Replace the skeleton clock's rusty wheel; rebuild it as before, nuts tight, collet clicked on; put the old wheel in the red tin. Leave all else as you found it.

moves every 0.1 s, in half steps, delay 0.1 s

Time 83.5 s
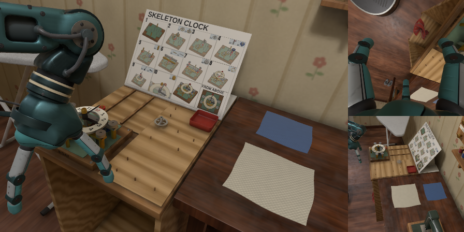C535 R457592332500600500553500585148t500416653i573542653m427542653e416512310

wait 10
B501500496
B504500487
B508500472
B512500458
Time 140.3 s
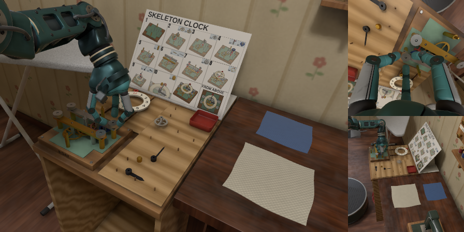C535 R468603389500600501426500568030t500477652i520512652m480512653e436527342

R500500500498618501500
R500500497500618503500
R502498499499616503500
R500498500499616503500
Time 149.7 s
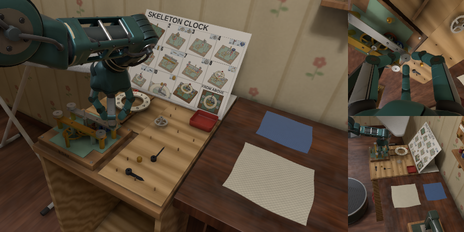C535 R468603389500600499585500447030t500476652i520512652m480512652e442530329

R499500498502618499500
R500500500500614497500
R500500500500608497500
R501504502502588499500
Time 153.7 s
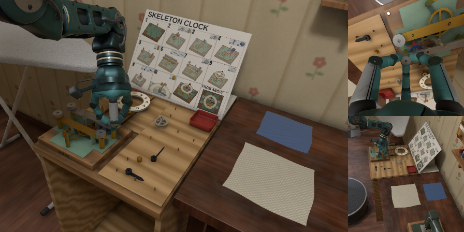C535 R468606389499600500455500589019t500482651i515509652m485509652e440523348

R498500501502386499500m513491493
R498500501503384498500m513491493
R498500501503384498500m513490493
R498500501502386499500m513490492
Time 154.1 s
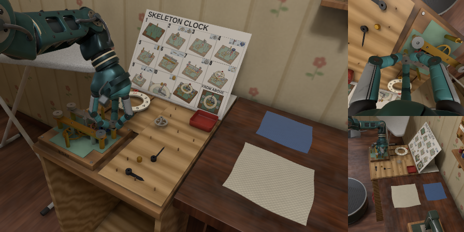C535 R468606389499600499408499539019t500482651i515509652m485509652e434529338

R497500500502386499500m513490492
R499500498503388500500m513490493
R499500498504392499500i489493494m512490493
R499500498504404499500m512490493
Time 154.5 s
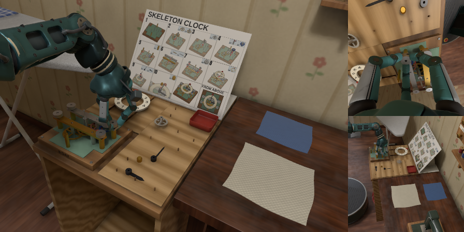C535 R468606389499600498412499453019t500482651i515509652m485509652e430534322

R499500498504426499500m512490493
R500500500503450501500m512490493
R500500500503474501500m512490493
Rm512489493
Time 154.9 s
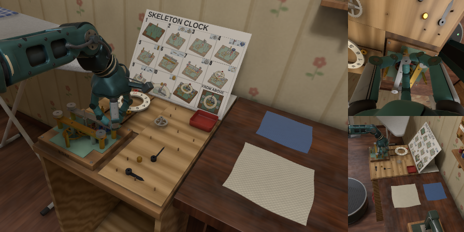C535 R468606389500600499435499424019t500482651i515509652m485509652e430534318

Rm512489492
Rm512489492
Rt500507497i492495496m509492495
R500500500500502500500t500502499i498499499m503498499
R500498500500504500500t500499500i501500500m499500500
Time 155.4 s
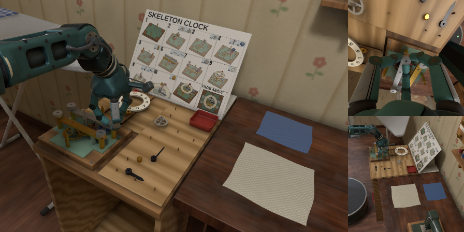C535 R468606389500600500436500423019t500482651i516509652m485509652e430534317

R500494500500510500500t500499500i501501500m499501500
R500490500500520500500t500498500i501501500m498501500
R500486500500530500500t500498500i502501500
R498486501500542500500t500498500m499501500
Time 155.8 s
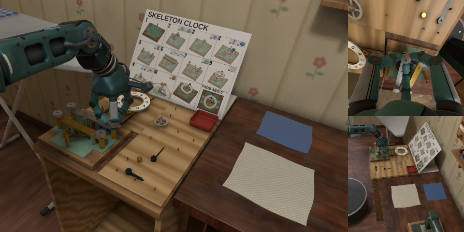C535 R468605389500600500429499430023t500480652i517510652m483510653e430534318

R498492501500570500500i502501500m497502500
R500498500500596500500t500499500
R501500502499612498500t500499501
R501500504499616498500i501501501
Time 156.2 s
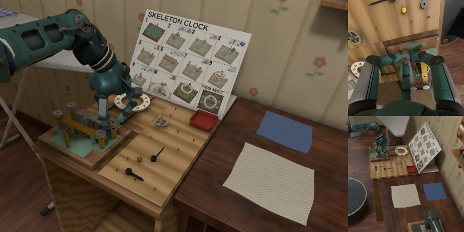C535 R468603389499600500403499476028t500478652i519511652m480511653e430534322

R501498504499618498500
R500500500498618501500t500499500
R500500500498618501500
R500500500498618501500
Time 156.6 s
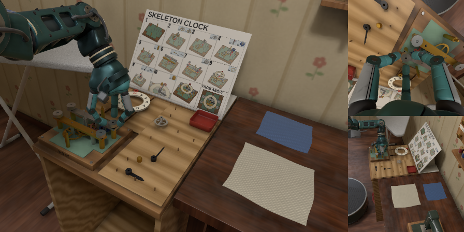C535 R468603389500600501417500556030t500477653i520512653m480512653e434530336

R500498500498618501500
R500498500500618503500
R500500500500618503500
R502500499498618501500
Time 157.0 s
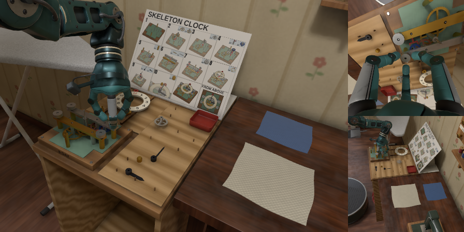C535 R468603390500600500497500600030t500476653i520512653m480512653e443521351

R502498499498618501500
R502498499501618502500
R500500500501616502500
R500502500500616500500
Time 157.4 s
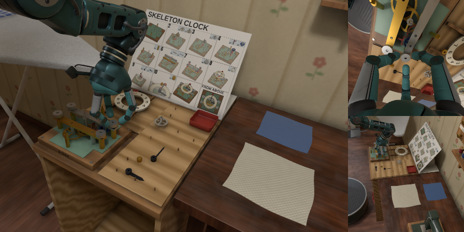C535 R468603389500600500572500570030t500476653i520512653m480512653e450519350

R502500499500618500500
R500500497501618502500
R500500497503618500500
R499500498502618499500
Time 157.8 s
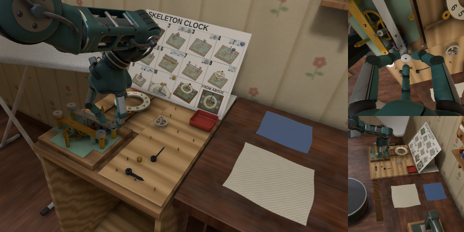C535 R468603389500600499600500494030t500476653i520512653m480512653e448526338

R499500498500618500500
R500500500500618500500
R500502500502618499500
R500502500500616497500
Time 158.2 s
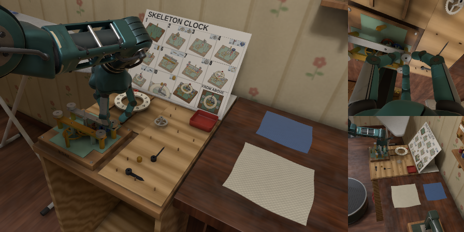C535 R468603389499600499562500421030t500476653i520512653m480512653e439532326

R499500498500612497500
R500500500500608497500
R500506500502586496500
R501512502500558497500
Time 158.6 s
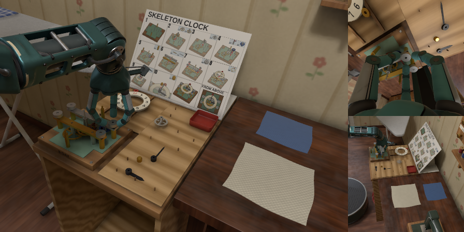C535 R468603389499600499499499400030t500476653i520512653m480512653e433534319

R500514500500536500500
R500512500500526500500
hold
R500504500500506497500
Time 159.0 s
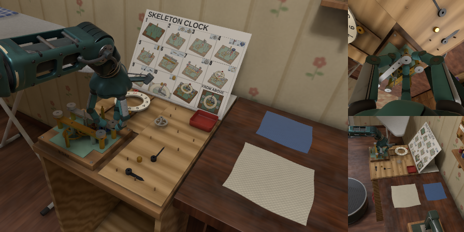C535 R468606389499600500473499404030t500476653i520512653m480512653e431534317

R500500500
R500500500500500500500
hold
hold
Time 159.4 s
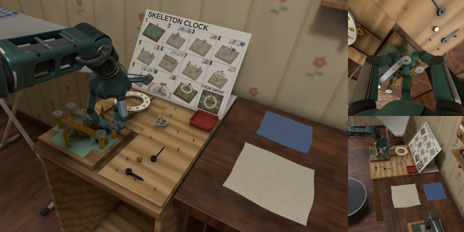C535 R468606389500600500473500404030t500476653i520512653m480512653e431534317

R500500500500498500500t500502500i498499500m502499500
Rt500505500i495497500m505497500
R499500498500498500500t500505500
R500500500500496500500t500505500i495497500m505497500
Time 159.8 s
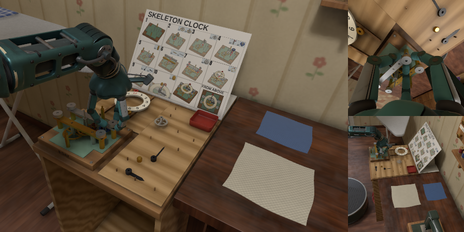C535 R468606390500600500474500404025t500479653i518510653m482510653e431534317

R500500500500490500500t500505500i499499499m505497500
R500500500500480500500t500502499i496498498m503498498
R502500499500450500500t500505497i490494495m508495495
R502502499500422500500t500509495i485491492m513493492
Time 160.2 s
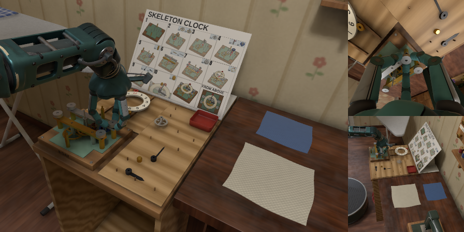C535 R468606389500600499491499400020t500481653i516509653m485509653e432534318

R501500502500402500500t500512495i485491492m514492493
R501500502500392500500t500511495
R501498502501388502500
R501498502501386502500
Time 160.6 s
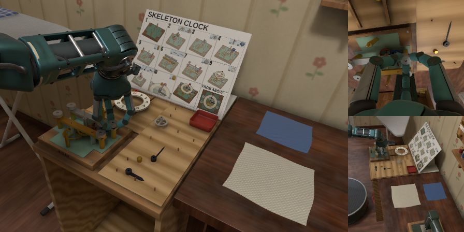C535 R468606389500600500552500414018t500482652i515509652m485508652e437533323

R501500502500386500500
R501500502500388500500
R500500503498388501500
R498500501497388500500
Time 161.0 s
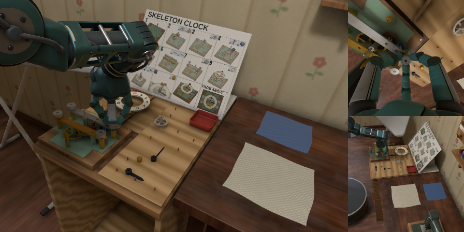C535 R468606389500600501597500477018t500482652i515509652m485509652e446528334

R498500501499386498500
R498500501499386498500
R498500501497386500500
R498498501497386500500
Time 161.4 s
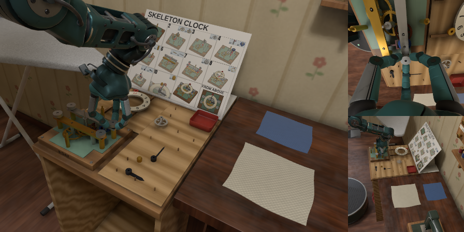C535 R468606389500600501584500554018t500482652i515509652m485509652e451521347

R498500501499386498500
R497500500499386498500
R497500500499386498500
R499500498499386498500
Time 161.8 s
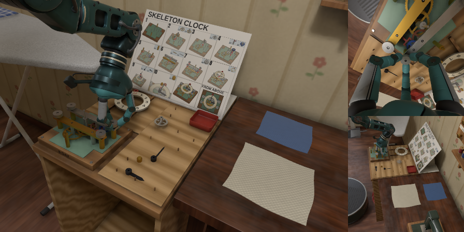C535 R468606390499600500520500598018t500482652i515509652m485509652e448517354

R499500498500386497500
R499500498500386497500
R499500498501386497500t500511495i487492493m513492492
R500500500501386497500
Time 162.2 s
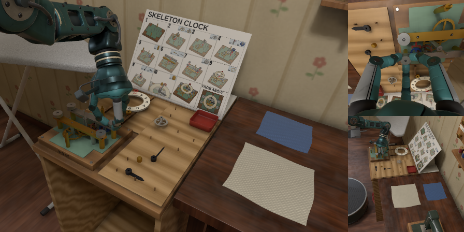C535 R468606390499600500444500583018t500482652i515509652m485509652e440523348

R500500500502386499500
R500500500503386498500
R502500499503386498500i488492493m512492493
R500500500503386498500i488491493m512492493
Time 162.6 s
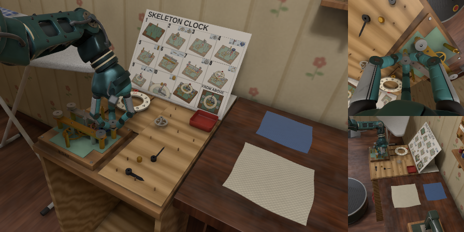C535 R468606389499600499402499518018t500482652i515509652m485508652e433530334

R500500500503388498500i488491493m512492493
R500500500503392498500i488491493m512492493
R502498499503408498500i488491493m512492493
R503494500503434498500i488491493m512492493
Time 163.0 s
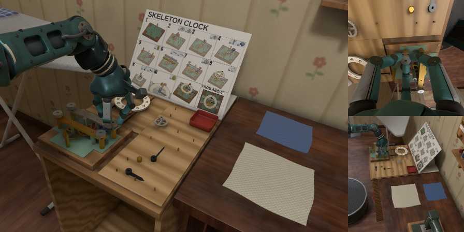C535 R468606389499600499420499439018t500482652i515509652m485508652e430534320

R501492502502458499500i488491493m512491493
R501490502502474499500i488491493m512491493
R501492502503486500500i488491493m512491493
R500496500503494501500i488491493m511491493
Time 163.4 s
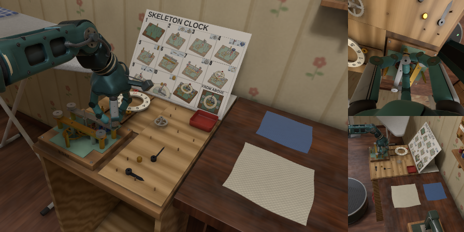C535 R468604389500600500436500423018t500482652i515509652m485508652e429534317

Ri488491493m511491493
R500500500i488491493m511491493
Ri488491493m511491493
Ri488491494m511491494
Ri488491494m511491494
